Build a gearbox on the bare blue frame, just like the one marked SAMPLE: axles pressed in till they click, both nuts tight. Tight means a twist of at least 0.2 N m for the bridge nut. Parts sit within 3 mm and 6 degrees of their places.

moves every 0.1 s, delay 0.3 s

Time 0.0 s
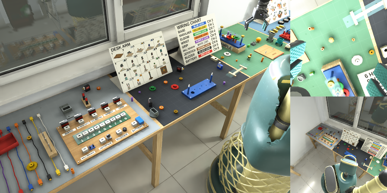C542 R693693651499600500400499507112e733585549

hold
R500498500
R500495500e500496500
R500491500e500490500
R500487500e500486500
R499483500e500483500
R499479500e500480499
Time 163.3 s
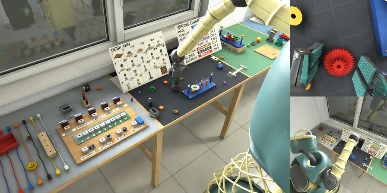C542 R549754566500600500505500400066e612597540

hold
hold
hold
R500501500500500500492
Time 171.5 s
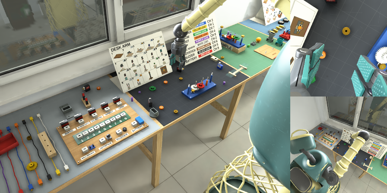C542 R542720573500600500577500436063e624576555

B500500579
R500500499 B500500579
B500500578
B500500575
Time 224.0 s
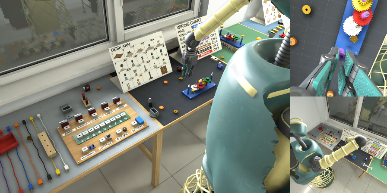C542 R571720552500600500559500419011e652575539

R503513500
R500507499
hold
hold
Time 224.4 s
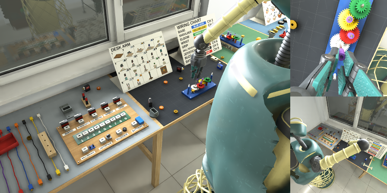C542 R578726554500600500559500420011e654577540

hold
R499502500500499500508
R499504500
R499505500500500500500
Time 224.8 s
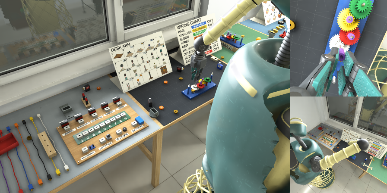C542 R578727554500600500559500419011e654578540

R499506501
R499510500e498508504
R500514500
R500517500
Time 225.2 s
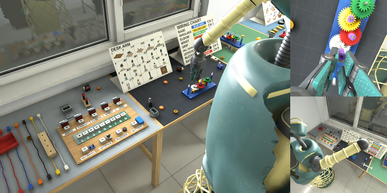C542 R578730554500600500560500420012e653579541

R500517500
R499513499
R499509499
R500504500
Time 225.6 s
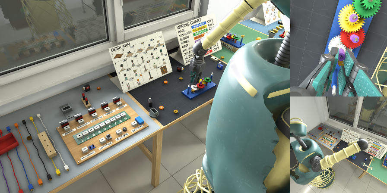C542 R578737554500600500560500420012e650584543

hold
hold
R500500500500500500515
R500500500500500500508
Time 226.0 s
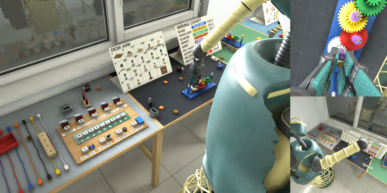C542 R578739554500600500560500420012e649585543

hold
hold
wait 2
R499498500
R499488500
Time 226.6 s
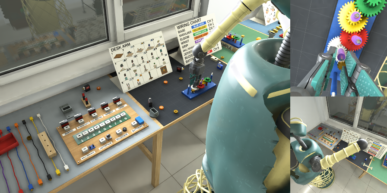C542 R578739554500600500560500420020e649585544

R500478500500500500540e512488495
R503471501e518485493
R508471503e520485492
R520477511e529489492
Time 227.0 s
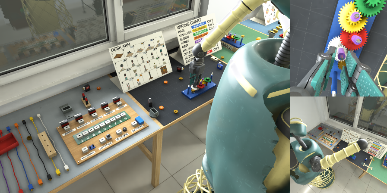C542 R578734554500600500560500420023e651582542

R533486519500499500500e538495493
R542493524e544502494
R547497527500499500500e545505494
R548499527e543507493
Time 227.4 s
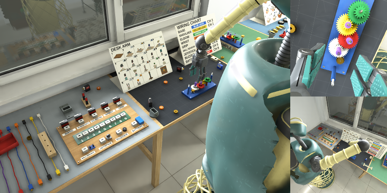C542 R584724557500600501560500420060e664577539

R547500527500499499500e541508492
R547499527500498499500e539509491
R547499527e538509490
R547500527500499500500e536510490
